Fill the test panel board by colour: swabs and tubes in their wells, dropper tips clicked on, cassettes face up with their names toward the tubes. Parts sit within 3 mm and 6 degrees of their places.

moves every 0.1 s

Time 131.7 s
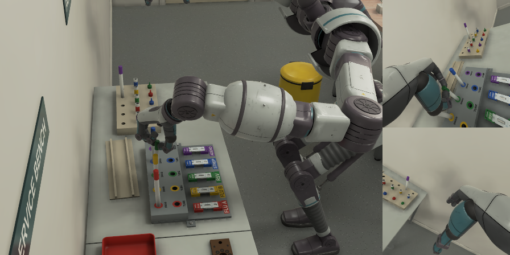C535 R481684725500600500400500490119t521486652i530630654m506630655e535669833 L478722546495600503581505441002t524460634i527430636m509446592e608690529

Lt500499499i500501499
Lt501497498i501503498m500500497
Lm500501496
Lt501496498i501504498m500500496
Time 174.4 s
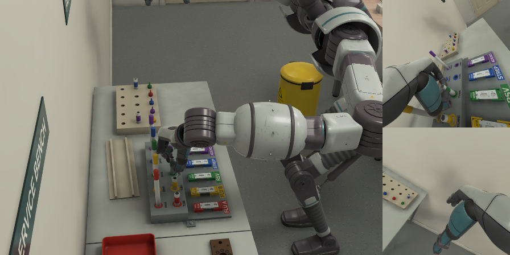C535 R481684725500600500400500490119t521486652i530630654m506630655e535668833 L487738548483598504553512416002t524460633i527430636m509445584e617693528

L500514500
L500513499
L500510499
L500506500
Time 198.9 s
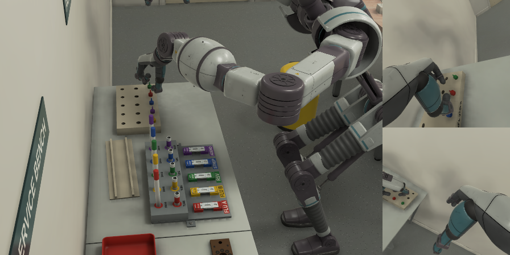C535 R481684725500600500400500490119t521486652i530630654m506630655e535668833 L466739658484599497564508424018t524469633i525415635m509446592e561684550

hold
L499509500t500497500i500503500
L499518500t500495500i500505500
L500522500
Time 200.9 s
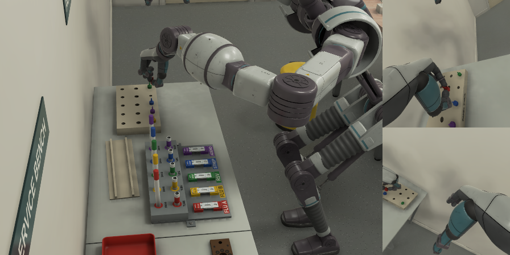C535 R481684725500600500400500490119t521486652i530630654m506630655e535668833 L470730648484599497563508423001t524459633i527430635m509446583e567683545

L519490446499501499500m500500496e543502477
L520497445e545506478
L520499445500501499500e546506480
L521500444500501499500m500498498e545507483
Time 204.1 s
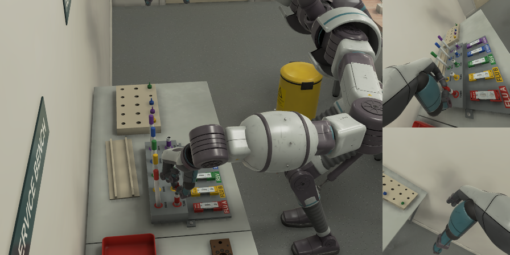C535 R481684725500600500400500490119t521486652i530630654m506630655e535669833 L491734516486599496556505417002t524459633i527430635m509444579e615691528

L497505501
L497503501
L498502501
L498502500
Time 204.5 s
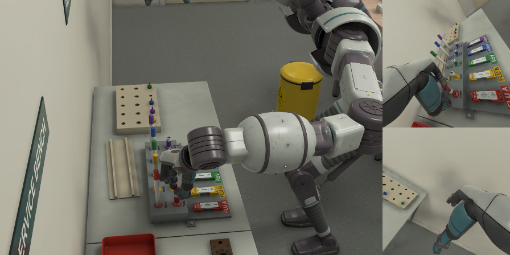C535 R481684725500600500400500490119t521486652i530630654m506630655e535669833 L490735516486599496556505417002t524459633i527430635m509444579e614691528

L499502500
L500502500
L501502500
hold
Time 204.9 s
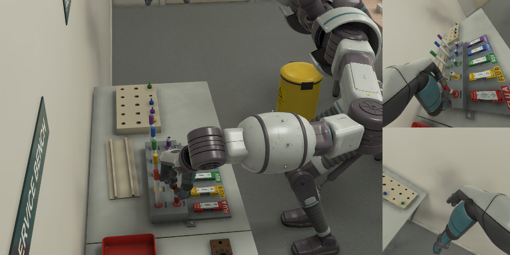C535 R481684725500600500400500490119t521486652i530630654m506630655e535669833 L490736516486599496556505417002t524459633i527430635m509444579e614691528

hold
hold
L500503499t502486494i502513494m500500501
L500505499t503477488i504521488m500500502
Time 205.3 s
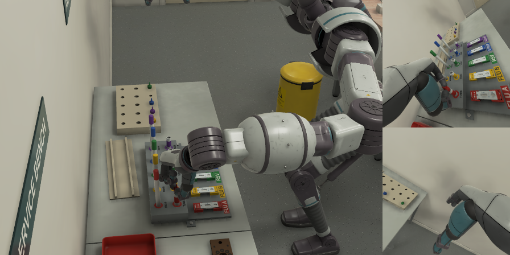C535 R481684725500600500400500490119t521486652i530630654m506630655e535669833 L490736516486599496556505417002t524459633i527430635m509444579e614691528

L500508499t504474486i505523486m500500501
L500511499i505524485
L500513499t505473486m500500499
L500515499
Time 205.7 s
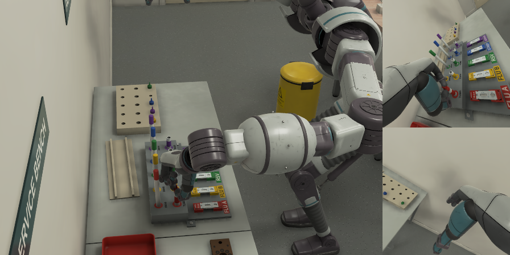C535 R481683726500600500400500490119t521486652i530630654m506630655e535669833 L490737516485599496556505417001t524459632i527430635m509444579e614691528

L500514498500501500500t504474486i505524484m500500499
L500511498
L500505499500500500500
L500501500
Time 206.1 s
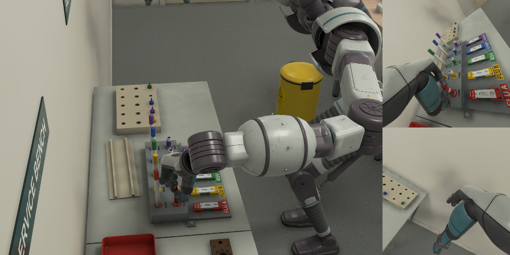C535 R481684725500600500400500490119t521486652i530630654m506630655e535669833 L490738516486599497556505417000t522458632i528430634m509444579e614692528

L499499500
L499498500
hold
hold
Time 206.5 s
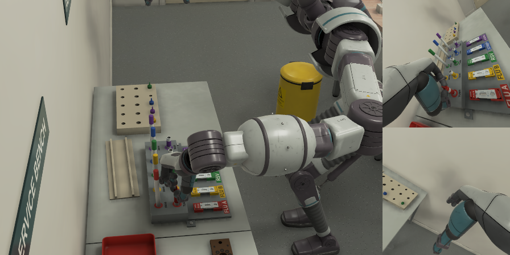C535 R481684725500600500400500490119t521486652i530630654m506630655e535669833 L490738516486599497556505417000t522458632i528430635m509444579e614692528

L500499500
hold
Lt505481491i504519489
Lt501493497i501507497
Lt500501500i501500500
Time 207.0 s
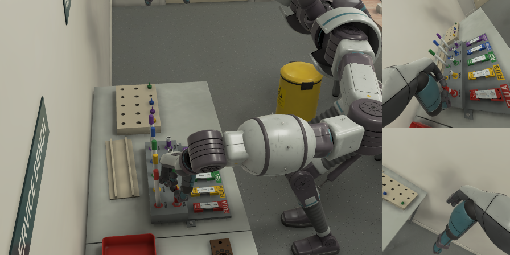C535 R481684725500600500400500490119t521486652i530630654m506630655e535669833 L490737516485599497556505417001t522458632i527430635m509444579e614692528

hold
Lt500500499i500499499
Lt500500499
Lt500502499i499498499
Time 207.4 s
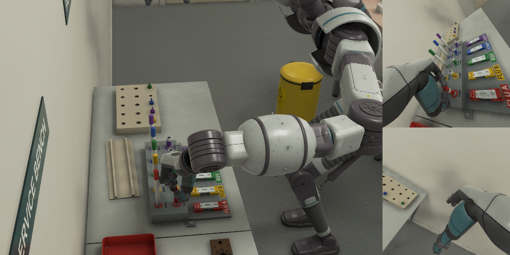C535 R481684725500600500400500490119t521486652i530630654m506630655e535669833 L490737516485599497556505417004t521460632i527428635m509444579e614692528

Lt501506500i498491500m500501504
Lt502511501i498486500m500500507
Lt502508501m500500507
Lt501503501i499495501m500500507
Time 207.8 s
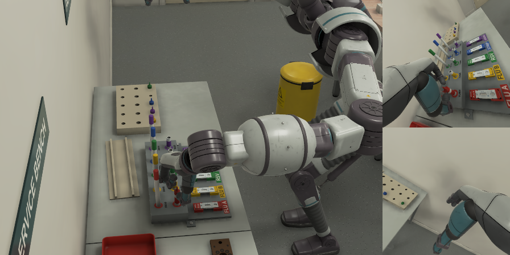C535 R481684725500600500400500490119t521486652i530630654m506630655e535669833 L490737516485599497556505417020t523470633i525415635m509445585e614692528

Lt501499501m500501506
Li500501500m500501505
L500499500m500500503
hold
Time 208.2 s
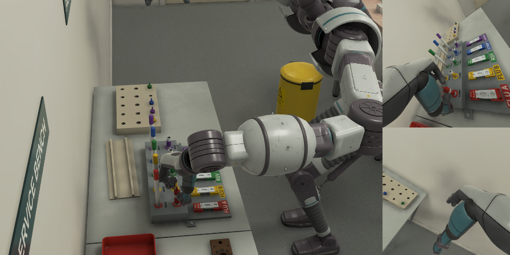C535 R481684725500600500400500490119t521486652i530630654m506630655e535669833 L490737516485599497556505417018t524469634i525415635m509446592e614692528

hold
L500497500
L500488500
L503478501
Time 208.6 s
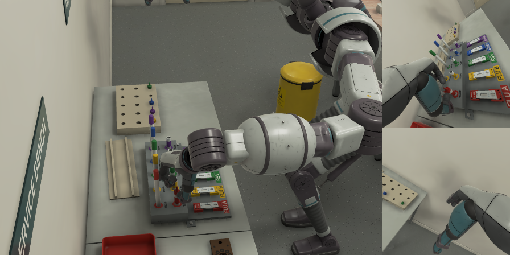C535 R481684725500600500400500490119t521486652i530630654m506630655e535669833 L490736516485599497556505417019t524469634i525415635m509446592e614691528

L515473508
L530474516
L538483528500499500500
L536493537
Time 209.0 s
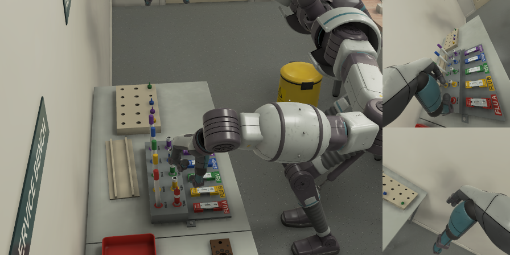C535 R481684725500600500400500490119t521486652i530630654m506630655e535669833 L500726522485599496556505418019t524469634i525415635m509446592e625691527

L520500547501499500500
L502501554502499500500
L489501557502498500500
L483501556
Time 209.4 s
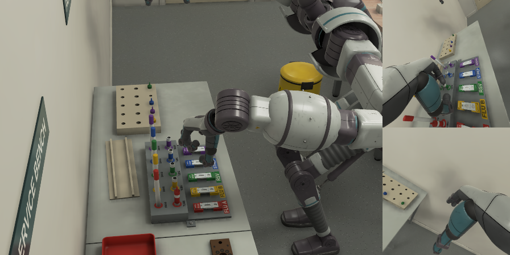C535 R481684725500600500400500490119t521486652i530630654m506630655e535669833 L504725543485599496558506419019t524469634i525415635m509446592e634692527

L481501556501499500500
L481500556501499501500
Re501500500 L481501555501498501500e481495500
L481500555e478495500
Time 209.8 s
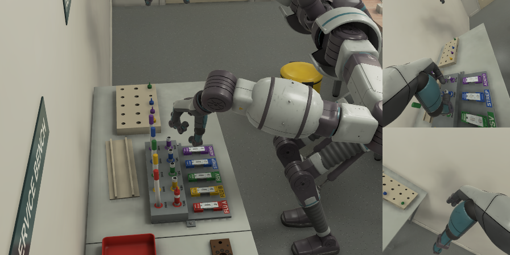C535 R481684725500600500400500490119t521486652i530630654m506630655e535669833 L497726566485599496560506420019t524469634i525415635m509446592e627692527

L480499555501498501500e474495501
L481501555e472496501
L481501555501499501500e469493502
L480501554501499501500
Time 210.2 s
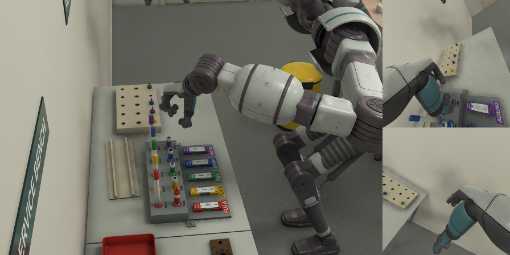C535 R481684725500600500400500490119t521486652i530630654m506630655e535669833 L490726589485599496562507422019t524469634i525415635m509446592e615689528

L477506552501498501500
L474511549
L470521543e459497509
L467527535500499501500
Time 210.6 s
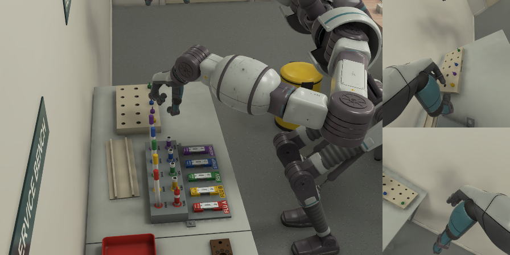C535 R481684725500600500400500490119t521486652i530630654m506630655e535669833 L480730609485599497563507423019t524469634i525415635m509446592e598688531

L470527524
L478522514
L488512505
hold
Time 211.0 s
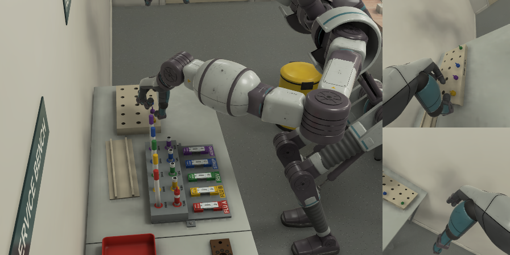C535 R481684725500600500400500490119t521486652i530630654m506630655e535669833 L470739617485599496564507423019t524469634i525415635m509446592e588689535

L500501498
hold
hold
hold
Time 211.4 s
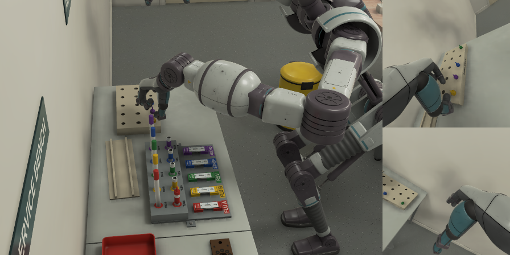C535 R481684725500600500400500490119t521486652i530630654m506630655e535669833 L470739617484599497564508423019t524469634i525415635m509446592e588689535

L500509500t500497499i500503500
L501518501t500495499i501505500
L501521501t500496500
L501518500t500497500i501505500
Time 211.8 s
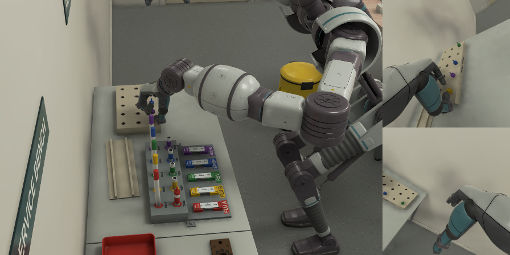C535 R481684725500600500400500490119t521486652i530630654m506630655e535669833 L471745617484599497564508423012t524465633i526419635m509446592e588691535

L501512500i500504500e502500499
L500507500t500498500i500504500
Lt500498500i500504500
L500503500t500497500i501504500
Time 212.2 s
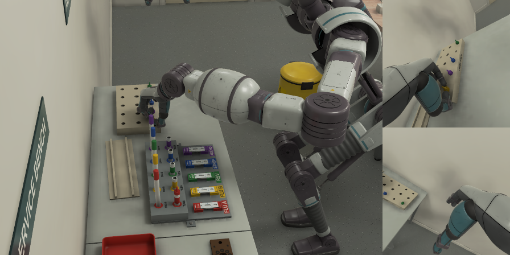C535 R481683725500600500400500490119t521486652i530630654m506630655e535669833 L471748617484599496564508423007t524463633i527424635m509446592e588691535

Lt500497501i500504501
Lt500497501i500504501
Lt500501500i500501500
Lt501498499i501502499
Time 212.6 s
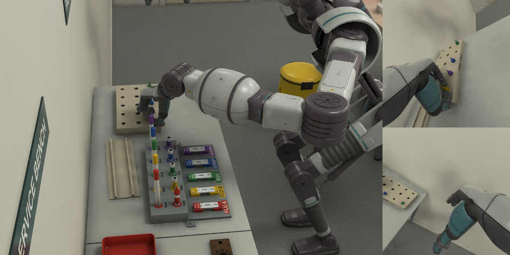C535 R481684725500600500400500490119t521486652i530630654m506630655e535669833 L471748617484599497564508423004t524461633i527428636m509446592e588691535

L500501499t501495497i501505497m500500496
L501491499t501492497i501507497
L501478498m500500496
L504463492t501492498i501507497m500500496
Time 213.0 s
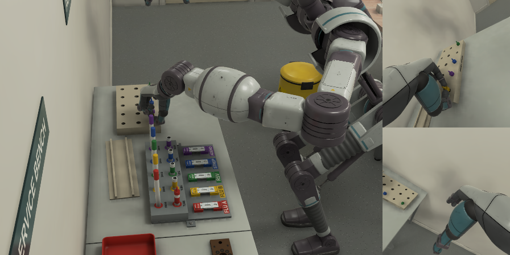C535 R481684725500600500400500490119t521486652i530630654m506630655e535669833 L471744616484599497564508423002t524459632i527429634m509445588e588690534

L509456484500501500500m500500496
L516462471m500500496e524491493
L522475461500501499500t501492497m500500496
L525487453500502499500
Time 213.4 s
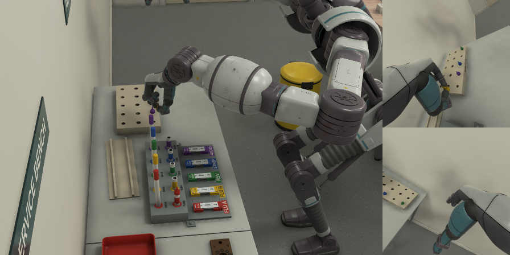C535 R481683725500600500400500490119t521486652i530630654m506630655e535669833 L476729606484599496563508423001t524459633i527429635m509445583e598687532

L526497451i501508497m500500496
L526500450500502499500
L526500451
L526500451499502499500
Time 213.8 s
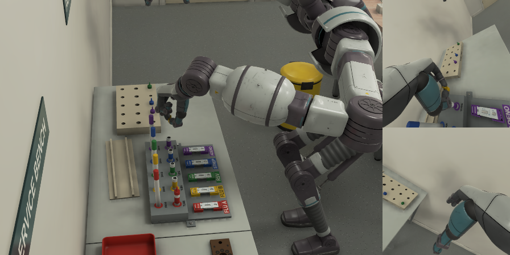C535 R481684725500600500400500490119t521486652i530630654m506630655e535669833 L487728585484599497561508421001t524459633i527429635m509445579e614690528

L526501450499502499500
L526500450500502499500m500499499
L527501451500502499500
L526500451
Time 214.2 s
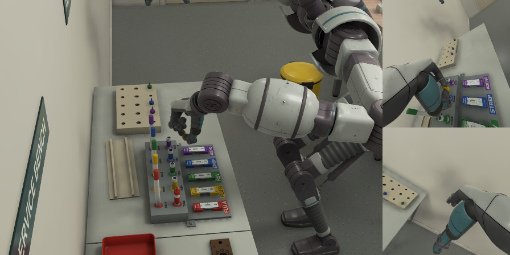C535 R481684725500600500400500490119t521486652i530630654m506630655e535669833 L497728564484599497559507419002t524459633i527429635m509444578e627692527

L523501450499501499500
L514502449499502499500
L501505449
L482507455499501499500
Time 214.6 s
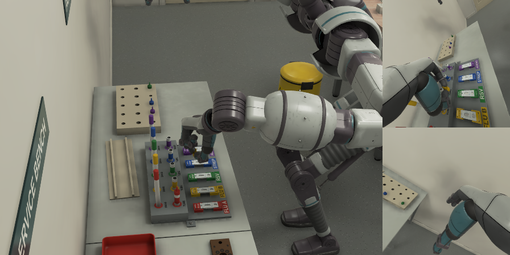C535 R481683725500600500400500490119t521486652i530630654m506630655e535669833 L504728546484599497557507418002t524459633i527429635m509444578e633692527

L468509464499501499500
Re501500500 L466508477e462496501
L474505487499500499500
L485500494
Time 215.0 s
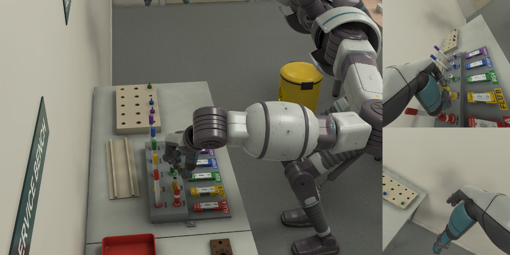C535 R481684725500600500400500490119t521486652i530630654m506630655e535669833 L491732532485599497556506417002t524459633i527429635m509444578e620691527

hold
hold
hold
L499504500
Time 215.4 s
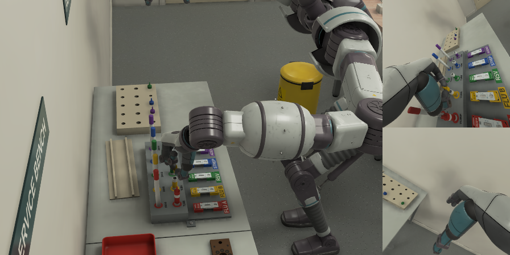C535 R481684725500600500400500490119t521486652i530630654m506630655e535668833 L490732532486599497556505417002t524459633i527429635m509444578e618691528

L499507500
L498508500
L497506501
L497505501
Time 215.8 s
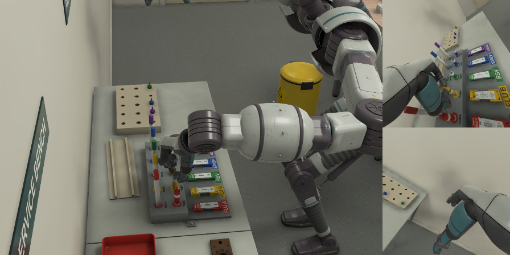C535 R481684725500600500400500490119t521486652i530630654m506630655e535669833 L489735532486599497556505417002t524459633i527429635m509444578e617691528

L497503501
L498502500
L498502500
L500503500
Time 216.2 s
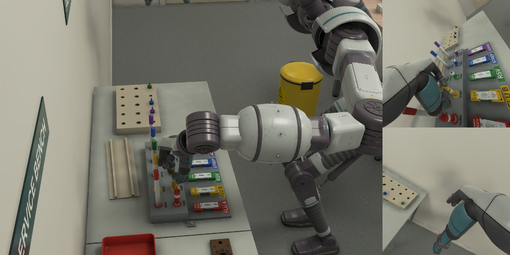C535 R481684725500600500400500490119t521486652i530630654m506630655e535669833 L488735532486599497556505417002t524459633i527429635m509444578e617691528

hold
hold
hold
L500503500t503486494i503513493m500500502
L500505499t504477488i504521487
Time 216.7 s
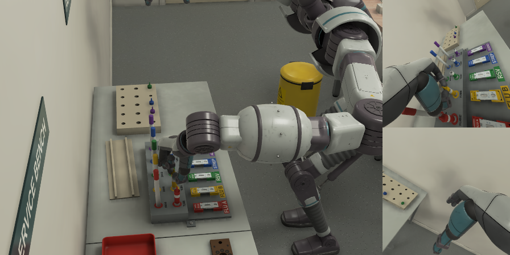C535 R481684725500600500400500490119t521486652i530630654m506630655e535669833 L489736532485599497556505417001t524459633i528430635m509444579e617691528

L500508499t505474486i505523485m500500501
L500511500t505473485i504524484m500500499
L500513500
L500514499
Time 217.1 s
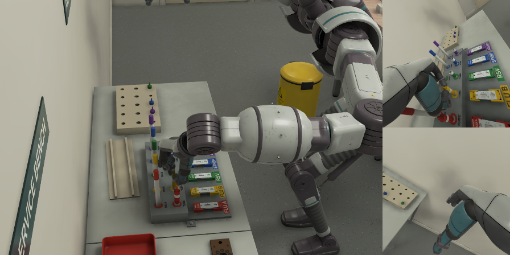C535 R481683725500600500400500490119t521486652i530630654m506630655e535669833 L489737532485599497556506417001t523459633i527429635m509444579e617692528

hold
L499508499
L500505499
L500502499
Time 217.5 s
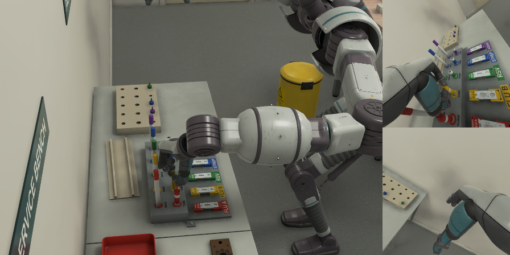C535 R481684725500600500400500490119t521486652i530630654m506630655e535669833 L489738532485599497556506417001t523458632i527430635m509444579e617692528

L500500499
L499499499
hold
hold
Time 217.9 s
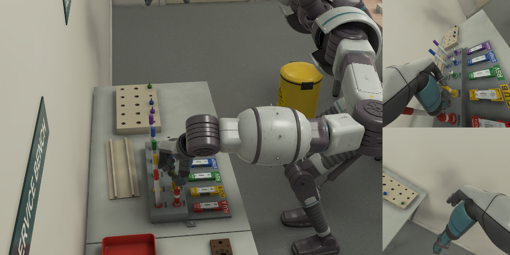C535 R481684725500600500400500490119t521486652i530630654m506630655e535669833 L488738532486599497556505417000t523458633i527430635m509444579e617692528

hold
hold
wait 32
Lt504474485i505524485
hold
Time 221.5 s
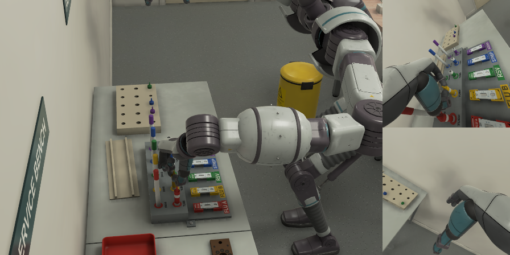C535 R481684725500600500400500490119t521486652i530630654m506630655e535669833 L488738532486599497556505417000t523458633i527430635m509444579e617692528

hold
hold
hold
hold
hold
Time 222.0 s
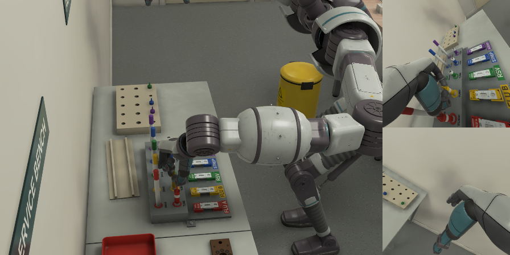C535 R481684725500600500400500490119t521486652i530630654m506630655e535669833 L488738532486599497556505417000t523458633i528430635m509444579e617692528

hold
hold
hold
hold
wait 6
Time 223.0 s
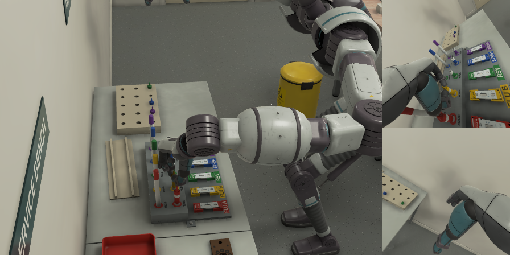C535 R481684725500600500400500490119t521486652i530630654m506630655e535669833 L488738532486599497556505417000t523458633i528430635m509444579e617692528

hold
hold
Lt504480489i503519489
Lt501493497i501507497
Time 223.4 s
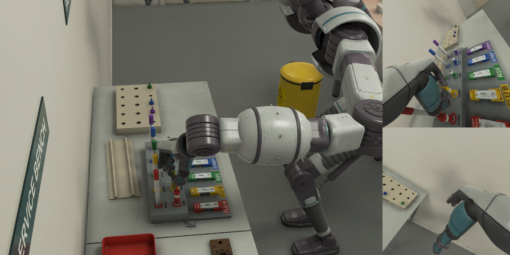C535 R481684725500600500400500490119t521486652i530630654m506630655e535669833 L488738532485599497556505417000t522458633i528430635m509444579e617692528

Lt500501500i499500500
hold
L500500500t501500500i500499500
Lt501500500
